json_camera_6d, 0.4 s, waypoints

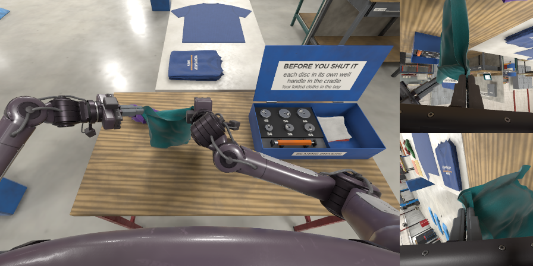R -5 -81 628, -12 -36 93, -6 93 35, 2. L -208 -78 627, 76 -11 64, -47 -77 42, 2. Base. Head 0 56. Camera 749, 0 -56 -83
{"right": {"position": [-0.005, -0.081, 0.628], "rotation": [0.991, 0.012, 0.131, -0.058, 0.934, 0.353], "gripper": 0.002}, "left": {"position": [-0.208, -0.078, 0.627], "rotation": [-0.447, 0.623, 0.642, -0.470, -0.774, 0.424], "gripper": 0.002}, "base": [0.000, 0.000, 0.000], "head": [-0.001, 0.979]}

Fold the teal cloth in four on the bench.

{"right": {"position": [-0.005, -0.081, 0.628], "rotation": [0.991, 0.011, 0.133, -0.058, 0.934, 0.353], "gripper": 0.003}, "left": {"position": [-0.208, -0.078, 0.627], "rotation": [-0.446, 0.624, 0.642, -0.470, -0.774, 0.425], "gripper": 0.002}, "base": [0.000, 0.000, 0.000], "head": [-0.001, 0.979]}
